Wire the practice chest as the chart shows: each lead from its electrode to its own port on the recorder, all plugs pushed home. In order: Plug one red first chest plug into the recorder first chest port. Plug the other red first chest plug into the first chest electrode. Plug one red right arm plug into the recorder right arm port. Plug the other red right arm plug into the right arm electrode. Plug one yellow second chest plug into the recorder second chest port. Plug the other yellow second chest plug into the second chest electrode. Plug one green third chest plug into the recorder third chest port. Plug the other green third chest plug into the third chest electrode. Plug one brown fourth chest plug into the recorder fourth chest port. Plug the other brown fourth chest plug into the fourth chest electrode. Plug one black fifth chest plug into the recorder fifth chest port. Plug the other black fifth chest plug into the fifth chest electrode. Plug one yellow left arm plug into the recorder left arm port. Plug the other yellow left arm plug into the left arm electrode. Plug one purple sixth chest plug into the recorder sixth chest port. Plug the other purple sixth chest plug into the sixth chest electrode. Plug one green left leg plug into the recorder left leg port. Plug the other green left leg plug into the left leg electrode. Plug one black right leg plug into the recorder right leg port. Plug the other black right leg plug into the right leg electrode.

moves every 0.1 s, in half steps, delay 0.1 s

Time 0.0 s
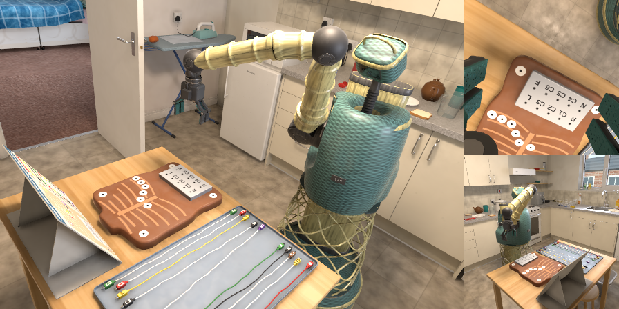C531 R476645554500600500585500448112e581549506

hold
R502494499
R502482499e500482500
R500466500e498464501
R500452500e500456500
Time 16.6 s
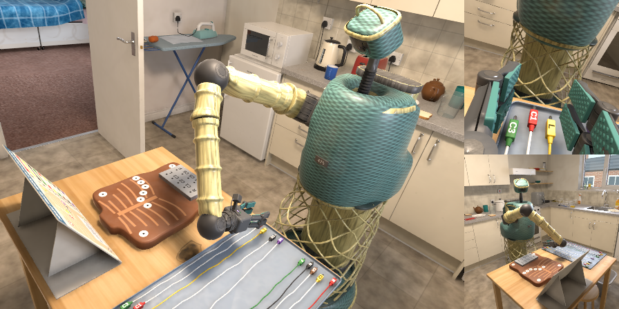C531 R545692469570528566568501427057e494589515

hold
R500500500
hold
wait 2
R500500500500500500460
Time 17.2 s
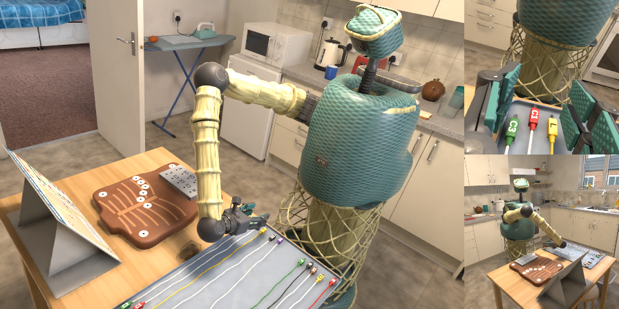C531 R545692469570528566568501427057e494590514

R502500499500500500460
R502500499500500500463
hold
hold
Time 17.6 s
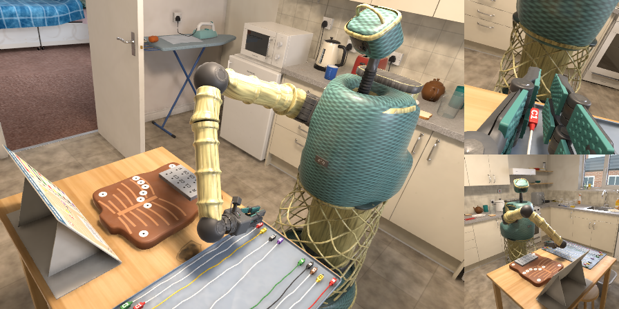C531 R545692469570528566568501427016e494590514

hold
R498502499
R494506493499500498500
R489512484
R483516478
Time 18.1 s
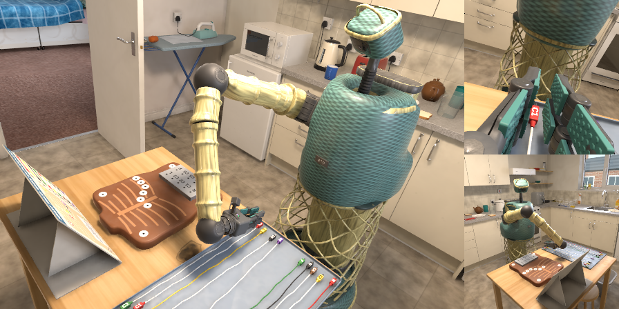C531 R544694468570527566568500427016e494592513

R481520476500498500500
R481522476
R486522481500498500500
R493520490
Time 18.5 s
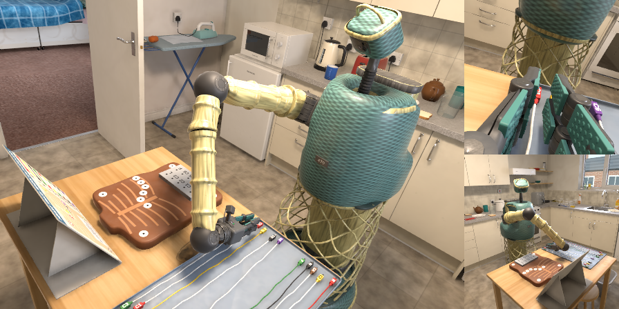C531 R540699463570527567569500428016e494597509

R497520497
R500520500
R502518499
R502512499
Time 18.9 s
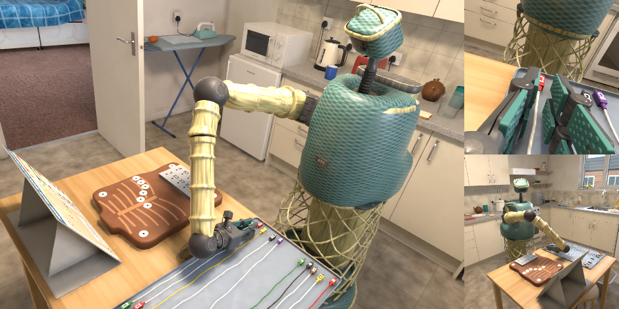C531 R540703462569527567569500428016e495600507

R500506500
hold
hold
R501502502e495502506
R502498499499500502509e497498505
